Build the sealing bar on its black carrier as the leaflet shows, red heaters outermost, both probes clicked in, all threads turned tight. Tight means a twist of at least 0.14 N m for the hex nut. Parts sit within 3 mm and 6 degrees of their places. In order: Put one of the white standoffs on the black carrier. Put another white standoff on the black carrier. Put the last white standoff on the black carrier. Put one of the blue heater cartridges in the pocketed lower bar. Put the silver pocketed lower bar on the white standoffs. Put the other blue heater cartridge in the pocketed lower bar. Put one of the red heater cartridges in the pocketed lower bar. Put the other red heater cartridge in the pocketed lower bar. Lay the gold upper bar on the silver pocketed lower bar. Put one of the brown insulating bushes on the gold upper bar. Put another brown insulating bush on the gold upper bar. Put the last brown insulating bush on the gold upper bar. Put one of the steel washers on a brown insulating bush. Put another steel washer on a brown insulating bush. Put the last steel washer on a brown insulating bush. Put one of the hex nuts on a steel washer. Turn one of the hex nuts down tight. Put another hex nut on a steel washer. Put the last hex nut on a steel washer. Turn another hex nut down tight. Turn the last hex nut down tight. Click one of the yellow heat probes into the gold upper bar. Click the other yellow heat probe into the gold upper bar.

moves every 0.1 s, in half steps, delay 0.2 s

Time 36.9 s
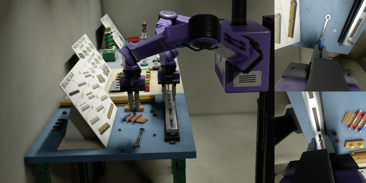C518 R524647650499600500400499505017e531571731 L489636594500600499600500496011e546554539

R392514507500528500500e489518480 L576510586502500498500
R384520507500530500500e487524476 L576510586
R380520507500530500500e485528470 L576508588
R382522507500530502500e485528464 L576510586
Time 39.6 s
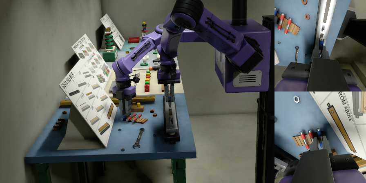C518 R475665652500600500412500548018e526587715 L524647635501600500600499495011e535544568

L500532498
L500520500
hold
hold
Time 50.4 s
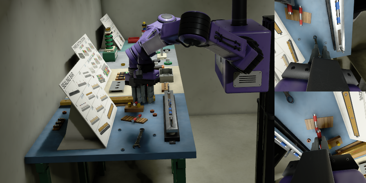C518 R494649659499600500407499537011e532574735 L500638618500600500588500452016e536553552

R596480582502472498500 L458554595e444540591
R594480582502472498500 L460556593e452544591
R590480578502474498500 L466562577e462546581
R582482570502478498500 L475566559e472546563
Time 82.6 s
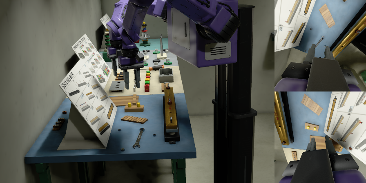C518 R471622673500600500404500471034e486547752 L486622621500600499596500528034e514516561

hold
hold
hold
hold
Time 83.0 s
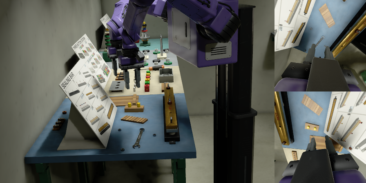C518 R471622673500600500404500471034e486547753 L486622621500600499596500528034e514516561

R498504510498502500500 L502500488500498500492
R493508524496506500500 L501502476500494500500
R481518548494512498500 L499506452500488500500
R472526567492518498500 L498508430500484500500
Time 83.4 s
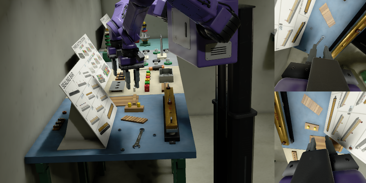C518 R470623675500600499404500473034e488548755 L486622619500600499595500530026e515516559

R460534583488524498500 L500510408500480500500e534500435
R450540587486528498500 L499510394500478500500e542504427
R440544588486530498500 L499510388500476500500e548506427
R430546580486530500500 L497512386500474500500e550508431
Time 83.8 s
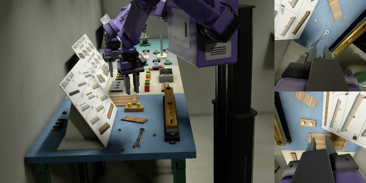C518 R463629689501600491401500487034e503556765 L486624603500600500591500541026e521516548

R420548568486528500500 L497512386500474500500e554510435
R409548554486526502500 L497512386498474498500e552514441
R399548533488524502500 L497512386498474498500e555516445
R390546515488524504500 L497512388498476500500e555518449
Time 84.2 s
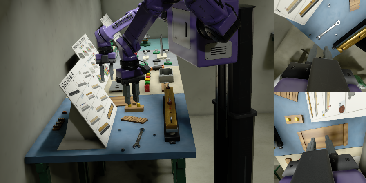C518 R451637701500598482400501504034e508559768 L486626584500600501584500554026e529517538

R386544497488526504500 L499512396498478500500
R386542485486528504500 L498510408498480500500
R389540471486526504500 L498506432500484500500
R391538457486526506500 L499504456500490500500
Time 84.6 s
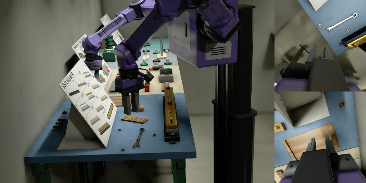C518 R430646704495597475402501520034e497557762 L486628564500600500574500567026e539521527

R398534437486526506500e428522430 L499502478e508504494
R410532422488524506500e436530428 Le502502498
R428536420490520506500
R444542427492516506500
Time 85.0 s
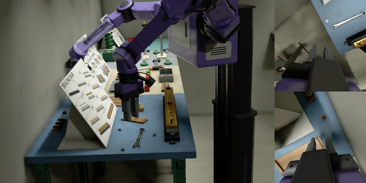C518 R410654696488594468407501537034e482559749 L486629556500600501570500571026e544522524

R465538447
R481530466
R494516482
hold
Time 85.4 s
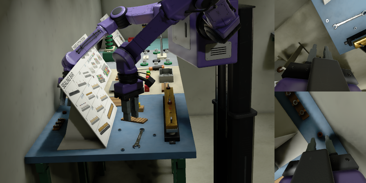C518 R400661684483592466410500545034e473565737 L486629556500600500570500571026e544522524

R500500496
hold
hold
R498510496
R496518492498500500500
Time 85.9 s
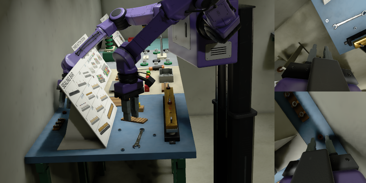C518 R400663683483592465411500545034e472567734 L486629556500600500570500571026e544522524

R496524490
R496524490
R498516494500502500500
hold
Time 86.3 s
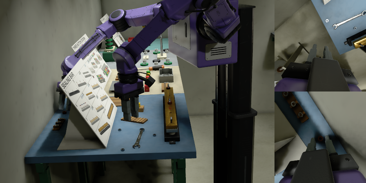C518 R399665682483592465411500545034e472569732 L486629556500600500570500571026e544522524

R500500500
hold
hold
hold
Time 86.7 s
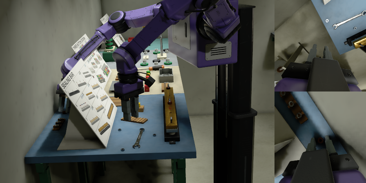C518 R399667681482592465411500545034e471570731 L486629556500600500570500571026e544522524

R500500500500500500481
hold
hold
hold
hold
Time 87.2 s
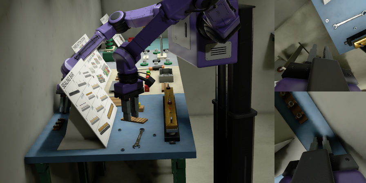C518 R399667681482592465411500545019e471570731 L486629556500600500570500571026e544522524

R500500500500500500495
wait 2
R502488504
R506472512
R515446524
R527426535
R541414547e548448579
R555410555
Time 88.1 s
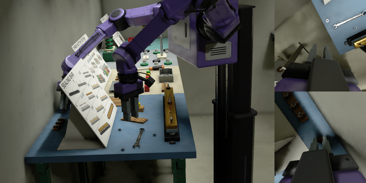C518 R400661684482592465411500546019e474563738 L485629556500600500570500571026e544522524

R569414554
R579420550500498498500
R593430540500490498500
R603438527500482498500
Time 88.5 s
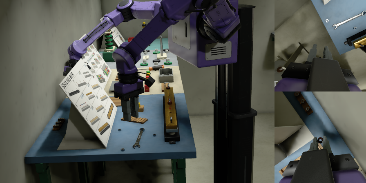C518 R409646693481592465411500546019e483557751 L486629556500600500570500571026e544522524

R612446515500476498500
R618456505500474498500
R620464485500472498500
R615472463500472498500
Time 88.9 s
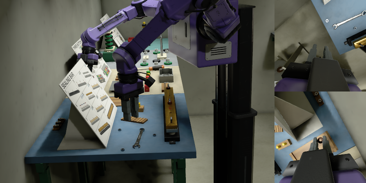C518 R428633699484592463407499537019e502557765 L486629556500600500570500571026e544522524

R606480437500470498500
R596488420502470498500
R584494406502468498500
R573500398500466498500
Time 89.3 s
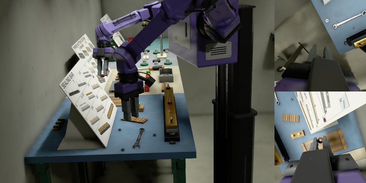C518 R452627691492592461402499518019e515563770 L486629556500600500570500571026e544522524

R567504392498466498500
R561506388498468498500e403462452
R557506386498472500500
R555508385498472500500
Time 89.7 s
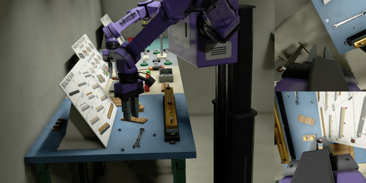C518 R465627674501592461400500499019e505558767 L486629556500600500570500571026e544522524

R555510387498474500500
R559512388498474500500e403474394
R563512390498474500500e413484388
R567512392498474500500e425494382
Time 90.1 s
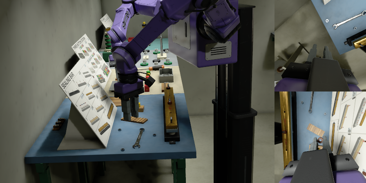C518 R477629650509592462402501479019e481549747 L486629556500600500570500571026e544522524

R567512398498476500500e439500380
R568512404498476500500e451504383
R568510410498476500500e461506389
R568512416498476500500e471514393
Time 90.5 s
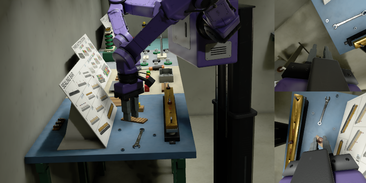C518 R488631633514592464407500464019e470548730 L486629556500600500570500571026e544522524

R568514422498476500500
R568514424498476500500
R570512424498478500500
R572514426500478498500e503520396
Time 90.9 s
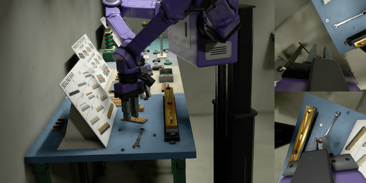C518 R501634617520592466413500450019e464550708 L486629556500600500570500571026e544522524

R572514430500478498500e510530404
R568512434498480500500e514528414
R555510451498484500500
R539504467498490500500
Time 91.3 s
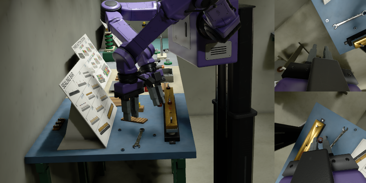C518 R514637603525592470422501438019e465553688 L486629556500600500570500571026e544522524

R520502483
hold
hold
R500500500
